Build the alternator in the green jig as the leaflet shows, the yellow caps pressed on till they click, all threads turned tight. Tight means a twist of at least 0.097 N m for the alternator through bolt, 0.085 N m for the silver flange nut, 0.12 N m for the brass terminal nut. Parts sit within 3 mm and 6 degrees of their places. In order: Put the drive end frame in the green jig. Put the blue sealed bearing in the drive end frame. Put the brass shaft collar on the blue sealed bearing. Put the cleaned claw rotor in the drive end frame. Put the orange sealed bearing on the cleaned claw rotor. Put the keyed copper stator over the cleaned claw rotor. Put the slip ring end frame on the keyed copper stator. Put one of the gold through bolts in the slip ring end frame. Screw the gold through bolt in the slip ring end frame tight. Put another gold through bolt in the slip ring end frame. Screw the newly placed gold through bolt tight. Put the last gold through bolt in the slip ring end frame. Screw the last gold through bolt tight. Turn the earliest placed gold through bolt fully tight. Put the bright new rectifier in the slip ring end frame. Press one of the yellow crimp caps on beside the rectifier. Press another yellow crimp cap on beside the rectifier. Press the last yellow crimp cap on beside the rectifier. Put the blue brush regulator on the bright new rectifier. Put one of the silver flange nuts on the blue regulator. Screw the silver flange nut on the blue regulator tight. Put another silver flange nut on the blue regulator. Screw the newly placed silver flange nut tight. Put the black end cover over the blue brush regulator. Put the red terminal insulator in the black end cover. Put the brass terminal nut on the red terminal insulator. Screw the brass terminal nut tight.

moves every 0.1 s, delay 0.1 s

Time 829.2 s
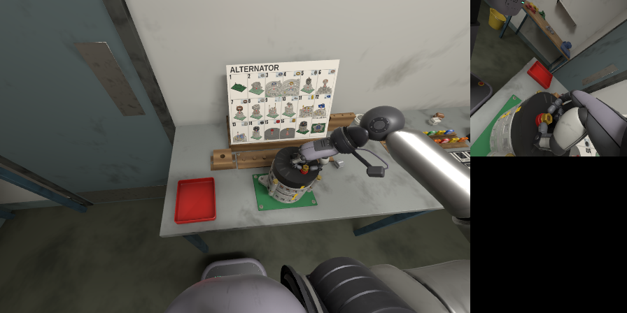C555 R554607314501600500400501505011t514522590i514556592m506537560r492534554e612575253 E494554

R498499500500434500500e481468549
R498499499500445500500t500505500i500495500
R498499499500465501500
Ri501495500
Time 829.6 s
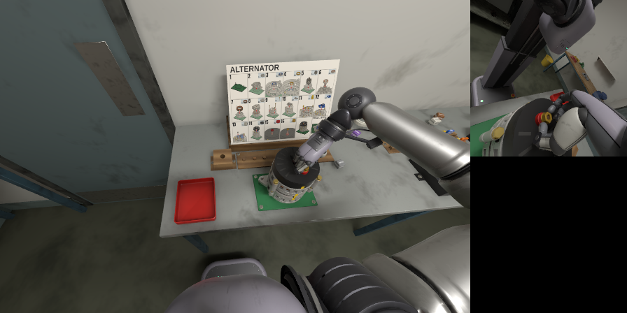C555 R554607314501600500421501439010t514523590i514555592m506537562r492534555e607565268 E494554

R499499499500495500500t500498500i501495500
Rt500503498i501495497m500500499r500500499
Rt501510495i502489494m500500497r500500497
Rt502516492i503486490
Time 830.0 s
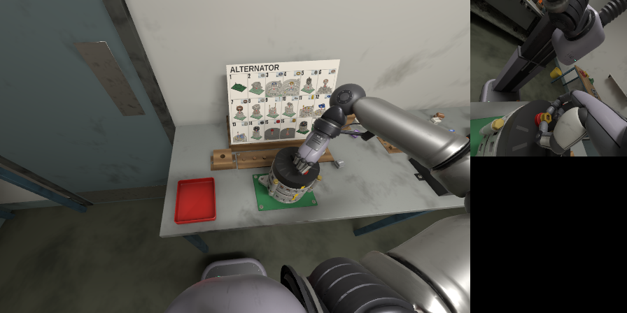C555 R553607314500600500431500428007t514524591i515551592m506537562r492534555e606563271 E494554

Ri503487492m500500497
R500499500500512500500t502515492i503485491m500500497r500500498
R500499500500534500500r500500498
R500499500501555500500m500500497r500500498
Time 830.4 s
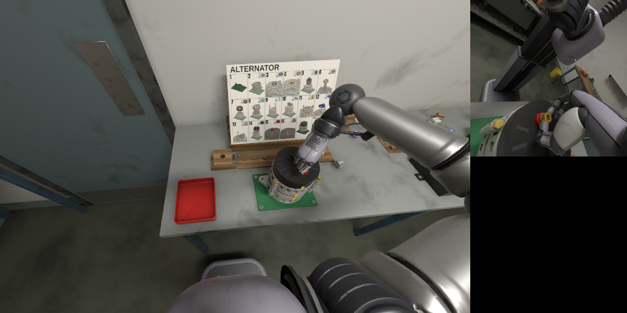C555 R554607314500600500429500429005t514526590i515551591m506537558r492534552e606563270 E494554

R500499500501567500500r500500498
R500500500501572501500
R499500499500573501500t503515492m500500498r500501498
R499499499500549501500t502508497i501492496m500500499r500500499
